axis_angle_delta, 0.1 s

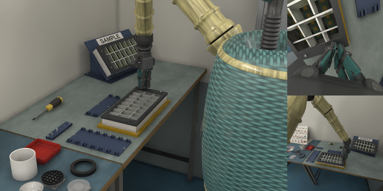R 504 -647 70, -2 -2 -100, 66 -75 0, 8. Base. Camera 185 1008 790, 17 -89 -42, -98 -20 2

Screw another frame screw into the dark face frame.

position: -0.3 0.1 0.0; rotation: -0.04 0.11 -0.99 8.6; gripper: 1.8
